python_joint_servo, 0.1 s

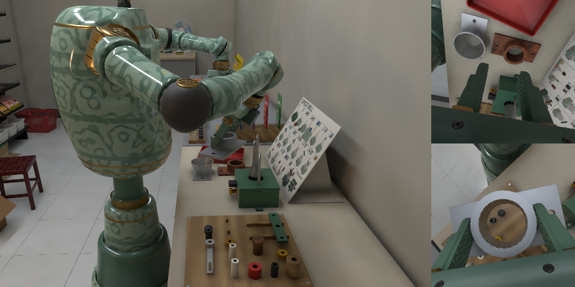R joints 70 57 -70 118 150 -119 132, 305 -211 1113, -43 25 -87, 50 86 -1, 70. L joints 58 83 -64 125 121 -89 -24, 333 324 1081, 0 -27 -96, 100 2 0, 36. Torso joints 453. Base. Camera 242 -1132 1431, 4 94 -34, 100 -4 0
right.servo_j([1.216, 1.000, -1.219, 2.057, 2.616, -2.080, 2.305])
right.gripper.move(0.070)
left.servo_j([1.016, 1.450, -1.117, 2.180, 2.104, -1.562, -0.412])
left.gripper.move(0.036)
torso.move(0.453)
base.move(0.000, 0.000, 0.000)

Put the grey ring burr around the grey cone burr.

right.servo_j([1.285, 0.868, -1.295, 2.009, 2.704, -2.236, 2.210])
right.gripper.move(0.059)
left.servo_j([1.015, 1.452, -1.117, 2.181, 2.104, -1.559, -0.414])
